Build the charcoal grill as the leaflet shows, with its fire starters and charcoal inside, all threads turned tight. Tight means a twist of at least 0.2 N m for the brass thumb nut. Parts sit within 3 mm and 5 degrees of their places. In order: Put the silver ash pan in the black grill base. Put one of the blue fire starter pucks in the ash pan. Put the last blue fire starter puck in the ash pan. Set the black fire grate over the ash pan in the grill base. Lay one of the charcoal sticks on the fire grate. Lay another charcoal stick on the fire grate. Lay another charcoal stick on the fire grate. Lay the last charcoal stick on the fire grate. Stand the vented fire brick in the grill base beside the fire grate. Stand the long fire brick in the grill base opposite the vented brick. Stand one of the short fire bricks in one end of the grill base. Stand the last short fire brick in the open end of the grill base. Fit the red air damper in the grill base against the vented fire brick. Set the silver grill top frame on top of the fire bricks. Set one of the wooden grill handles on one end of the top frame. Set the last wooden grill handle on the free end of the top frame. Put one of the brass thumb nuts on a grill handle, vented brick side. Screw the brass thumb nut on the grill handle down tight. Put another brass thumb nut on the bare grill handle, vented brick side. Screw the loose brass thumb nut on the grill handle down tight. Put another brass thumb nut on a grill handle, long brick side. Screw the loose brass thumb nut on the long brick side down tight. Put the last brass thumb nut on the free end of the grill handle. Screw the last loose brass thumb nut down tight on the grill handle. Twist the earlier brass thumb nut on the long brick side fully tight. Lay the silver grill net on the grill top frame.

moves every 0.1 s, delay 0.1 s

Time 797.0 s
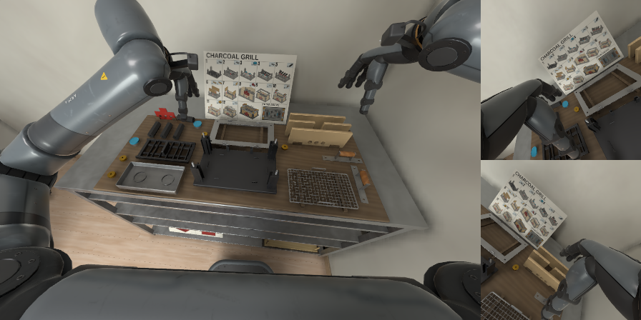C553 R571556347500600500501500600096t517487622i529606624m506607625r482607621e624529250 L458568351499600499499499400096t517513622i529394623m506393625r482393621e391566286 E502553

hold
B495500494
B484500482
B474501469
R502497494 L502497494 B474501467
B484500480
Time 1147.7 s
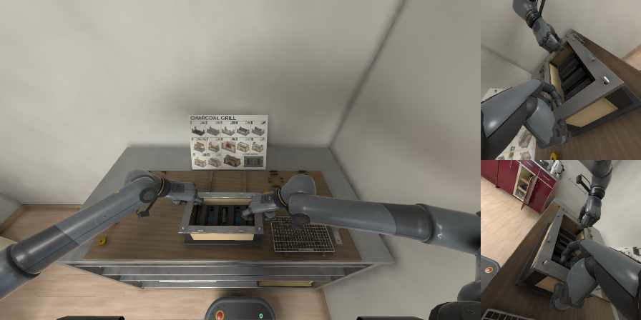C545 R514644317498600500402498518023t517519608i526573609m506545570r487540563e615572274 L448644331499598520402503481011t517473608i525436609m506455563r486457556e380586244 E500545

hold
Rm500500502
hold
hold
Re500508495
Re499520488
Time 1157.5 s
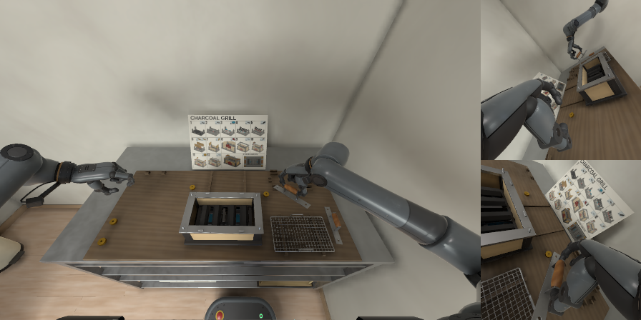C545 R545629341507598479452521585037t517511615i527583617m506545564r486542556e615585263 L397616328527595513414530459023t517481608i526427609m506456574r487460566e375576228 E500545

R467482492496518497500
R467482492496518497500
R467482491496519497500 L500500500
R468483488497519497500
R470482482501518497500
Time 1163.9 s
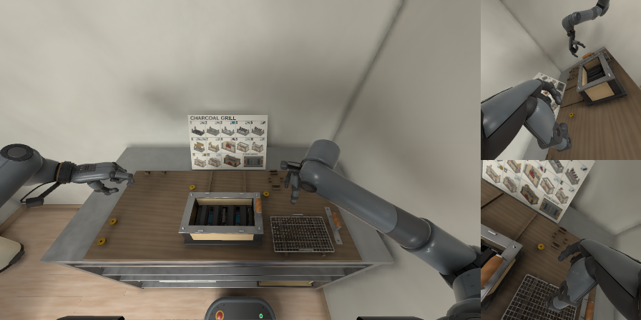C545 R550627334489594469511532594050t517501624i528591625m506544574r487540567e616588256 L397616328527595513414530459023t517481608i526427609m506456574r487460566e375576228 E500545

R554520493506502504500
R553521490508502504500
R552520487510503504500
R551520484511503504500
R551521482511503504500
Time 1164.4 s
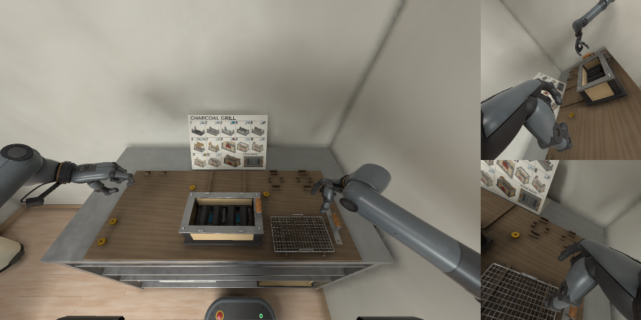C545 R581638330479597486513517598050t517501624i528591625m506544574r487540567e622581228 L397616328527595513414530459023t517481608i526427609m506456574r487460566e375576229 E500545

R550523482511503503500
R539525486510503503500
R523527491508502503500
R510520495505501501500
R502509498
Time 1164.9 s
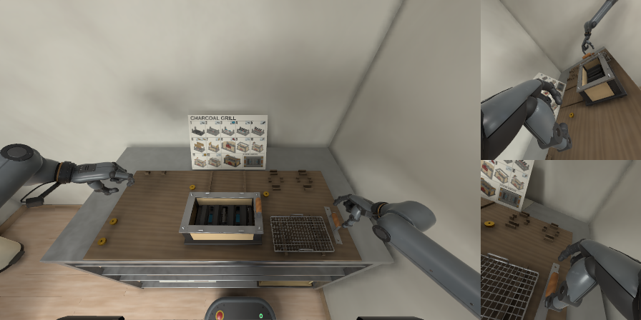C545 R598650325473596501516503599050t517501624i528591625m506544574r487540567e618583212 L397615328527595513414530459023t517481608i526427609m506456574r487460566e375576229 E500545

R500502500
hold
hold
hold
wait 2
R499508500
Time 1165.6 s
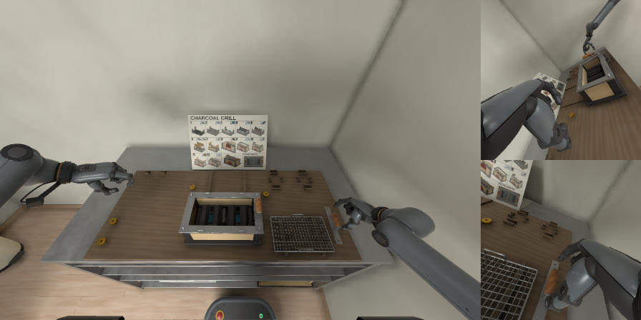C545 R598651324474597502516502599050t517501624i528591625m506544574r487540567e618583212 L397616328527595513414530459023t517481608i526427609m506456574r487460566e375576229 E500545

R498517500
R499521499
R500520500
R499515500
R499509500500501500500
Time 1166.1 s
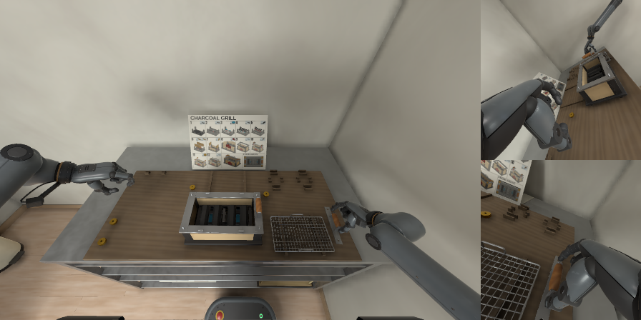C545 R598660324474597502516502599050t517501624i528591625m506544574r487540567e615588213 L397616328527595513414530459023t517481608i526427609m506456574r487460566e375576228 E500545

R500504500
hold
hold
Rt500502499i500498499
Rt500504496i500496496
Rt500506494i500495494
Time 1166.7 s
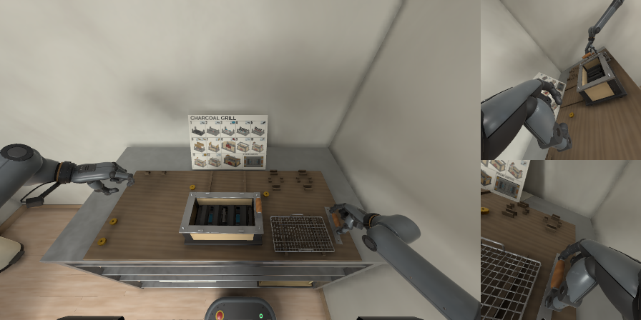C545 R598661324474596502517502599044t517505622i527587623m506544574r487540567e615589213 L397616328527595513414530459023t517481608i526427609m506456574r487460566e375576229 E500545

Rt500505493i500496493
Rt500504493i500496493
Rt500503496i500496493
Rt500501501i500499500
Rt501506502i500495502m500500499r500500499
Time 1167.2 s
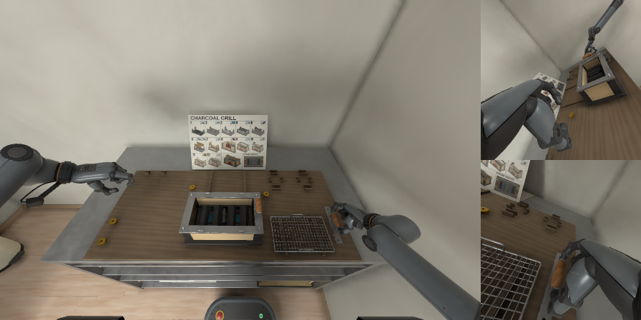C545 R598662324474597502517502599039t517509615i527584614m506544574r487540567e615589213 L397616328527595513414530459023t517481608i526427609m506456574r487460566e375576228 E500545

Rt501512501i499489502m500500497r500500497
Rt501515499i499485499
Rm500500497r500500497
Rt502514498i499486497m500500497r500500497
Rm500500497r500500497
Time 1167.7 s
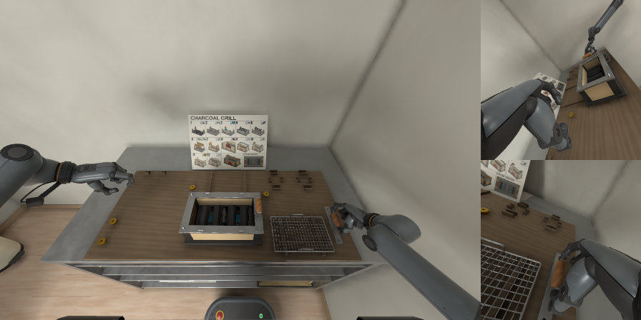C545 R598661325474597503517502599036t516510616i527582617m506544570r487540563e615589213 L397616328527595513414530459023t517481608i526427609m506456574r487460566e375576229 E500545

Rm500500497r500500497
Rm500500497r500500497
R500499500
R500488500m500500497r500501498
R500476500
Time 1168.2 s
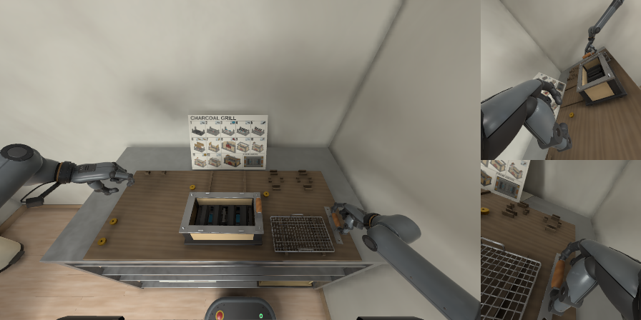C545 R598660324474596502517502599036t516510616i527582617m506544566r487541559e615588212 L397616328527595513414530459023t517481608i526427609m506456574r487460566e375576228 E500545

R500466500
R500462500m500501498r500501499e511476497
R499460500
R499461501
R500461501
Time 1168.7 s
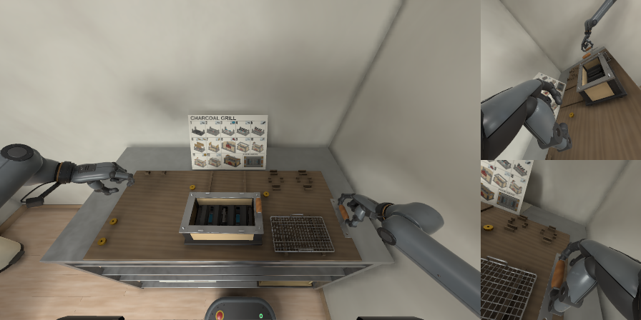C545 R598640324474597503517502599037t516510616i527582617m506545563r487542557e620578210 L397616328527595513414530459023t517481608i526427609m506456574r487460566e375576229 E500545

R500460501
R496458504496498500500
R490458509491497500500
R477467521488496501500
R465479531487496501500e516465563
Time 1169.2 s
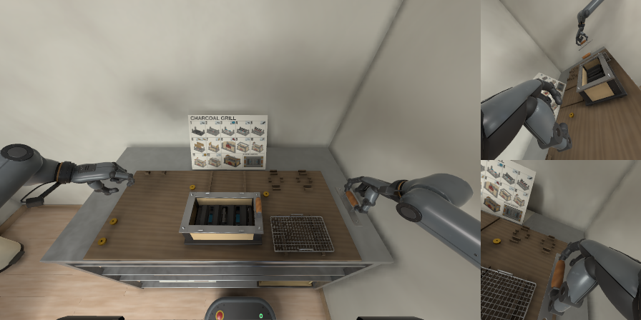C545 R593620328474596491513513598037t516510616i527582617m506545563r487542557e625566221 L397615328527595513414530459023t517481608i526427609m506456574r487460566e375576229 E500545

R463490529489497500500e510463561
R467496521493498499500e503466548
R468498515495499500500e500486538 Le500503500
R461497510497499501500
R451498507
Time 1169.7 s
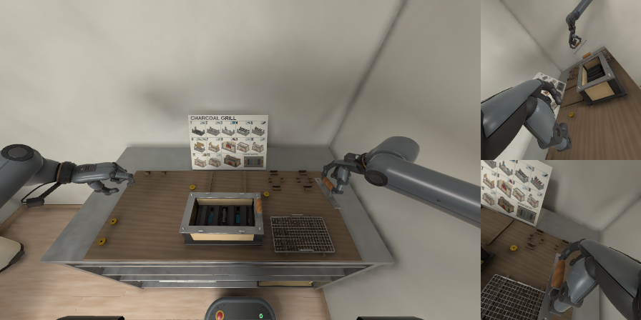C545 R571616338475594476509527596037t516510616i527582617m506545563r487542557e627556246 L397616328527595513414530459023t517481608i526427609m506456574r487460566e375576229 E500545

R445499504
R443498502501499500500
R443498500
R443498500500499501500
R444497500
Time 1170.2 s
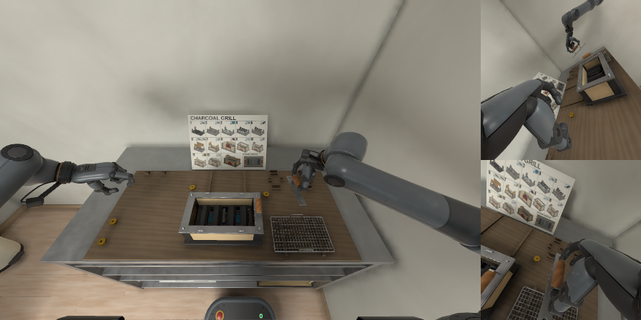C545 R543616338475594476508527596037t516510616i527582617m506545563r487542557e620574263 L397616328527595513414530459023t517481608i526427609m506456574r487460566e375576228 E500545

R445497500500499501500
R444498499
R444498497501499501500
R444498495
R445497494502500500500
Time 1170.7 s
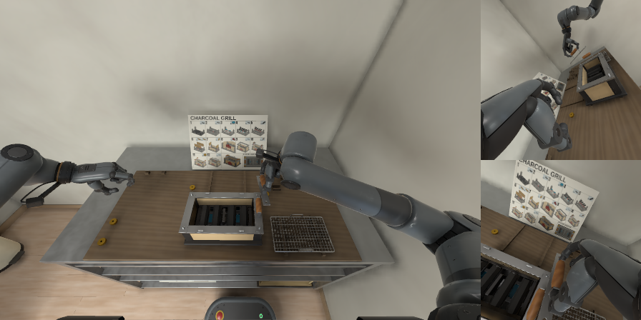C545 R513615337475594476507526596037t516510616i527582617m506545563r487542557e603585281 L397616328527595513414530459023t517481608i526427609m506456574r487460566e375576228 E500545

R445497492504500500500e462509530
R446498490505500501500e461507526
R446498488505501501500e459507523
R446497486505501501500e456506521
R446497486506501500500e454504519
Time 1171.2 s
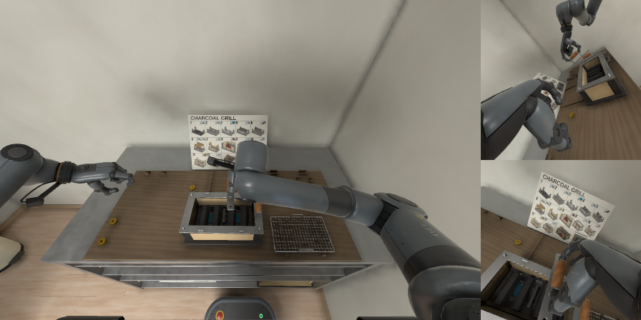C545 R484614331474595484508518598037t516510616i527582617m506545563r487542557e581589295 L397616328527595513414530459023t517481608i526427609m506456574r487460566e375576228 E500545

R446497486506501500500e452502517
R446498485505501501500e451499514
R447500485505501501500
R453510487506501501500t504514498r500501499
R461523489507501500500
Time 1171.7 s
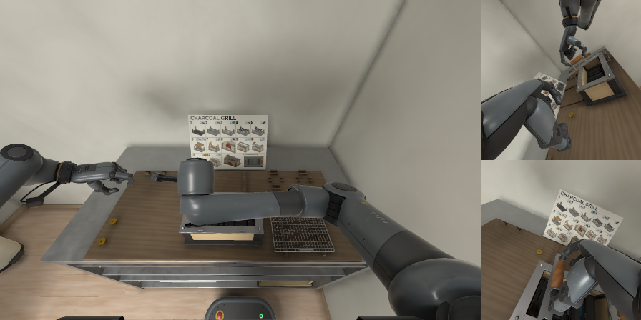C545 R456615324474596495510508599037t516510616i527582617m506545563r486542557e555589301 L397616328527595513414530459023t517481608i526427609m506456574r487460566e375576228 E500545

R476528493505501500500
R491525497503500501500
R500516499
hold
hold
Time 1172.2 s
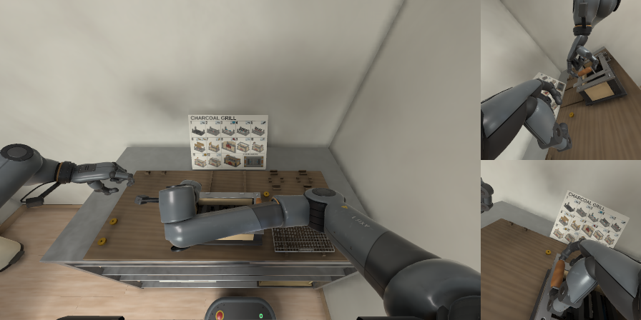C545 R449625322474596500510503599037t518510616i527582617m506545563r486543556e550592299 L397616328527595513414530459023t517481608i526427609m506456574r487460566e375576228 E500545

hold
hold
Rt501514498
hold
hold
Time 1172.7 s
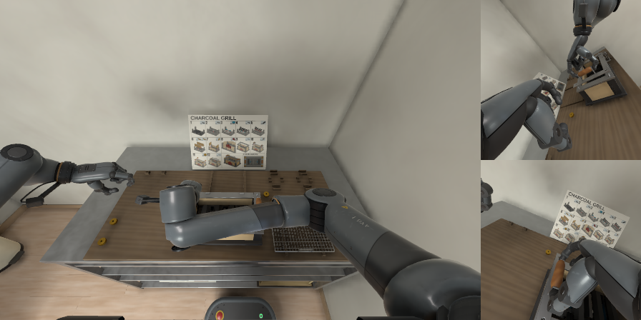C545 R450625322474596500510503599037t517510616i527582617m506545563r486543556e550592299 L397616328527595513414530459023t517481608i526427609m506456574r487460566e375576228 E500545

hold
hold
R500501500
R501503500501501499500e500497502
R502504500
R502505500
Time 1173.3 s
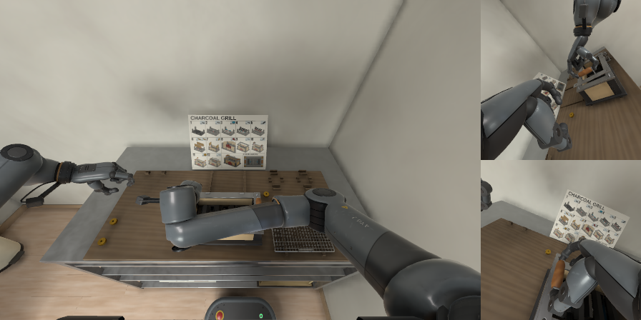C545 R450626322474597501511502599037t517510616i527582617m506545563r486543556e550592299 L397616328527595513414530459023t517481608i526427609m506456574r487460566e375576228 E500545

R501505500
R500505500
R500505500
R500505499
R500505499
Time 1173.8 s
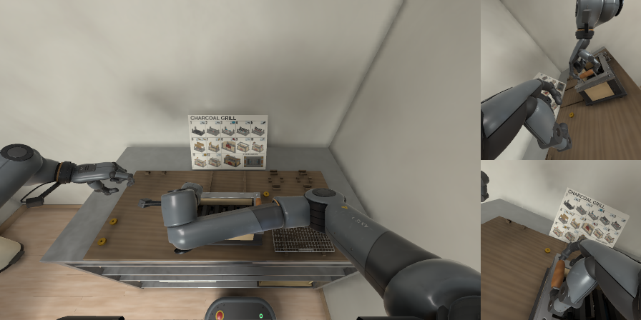C545 R450629322474597501511502599037t517510616i527582617m506545563r486543556e551593299 L397616328527595513414530459023t517481608i526427609m506456574r487460566e375576228 E500545

R500505500
R501505500
R501505500
R500505500
R500503500
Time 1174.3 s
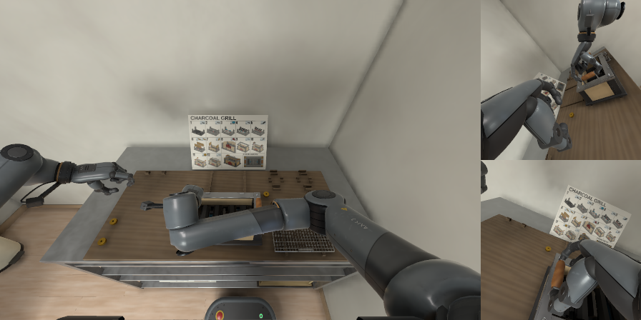C545 R450632322474597501511502599037t517510616i527582617m506545563r486543556e551594298 L397616328527595513414530459023t517481608i526427609m506456574r487460566e375576229 E500545

hold
R501499500
hold
R500500500
hold
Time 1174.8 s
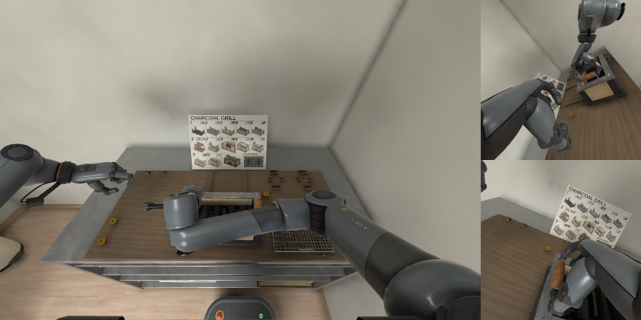C545 R450632322474597501511502599037t517510616i527582617m506545563r486543556e551594298 L397616328527595513414530459023t517481608i526427609m506456574r487460566e375576228 E500545

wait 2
Li500499502
Lt500504507i500492510
Lt500516514i502480516
Lt500527513i502474512
Lt501526507i502480505
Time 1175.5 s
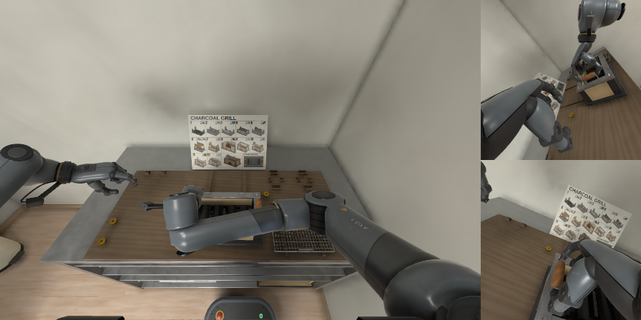C545 R450632322474597501511502599037t517510616i527582617m506545563r486543556e551594298 L397616328527595513414530459048t517496621i528407624m506456574r487460566e375576229 E500545

hold
Lt500506499i500495499
Lt499503499
hold
Lt500501500
hold
Ri499487498
Rt501507499i500494499
Rt500500501i500500501
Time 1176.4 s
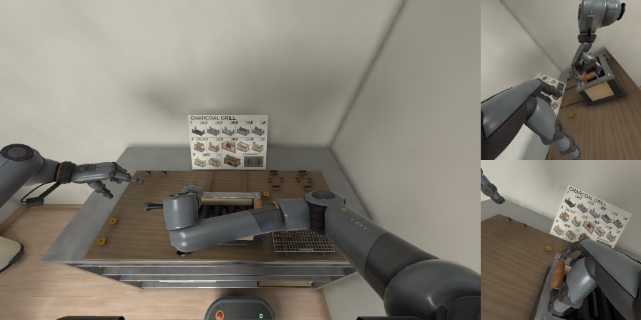C545 R450632322474597501511502599039t517508617i527584618m506545563r486543556e551594298 L397616328527595513414530459071t517512622i529395624m506456574r487460566e375576229 E500545

Rt500499502i500501502
Rt500499503i500501503
Rt500498504i500501504
Rt500499504i500502504
hold
Rt500499502i500502502m500499505r500498504
Rt500498501m500498507r500499505
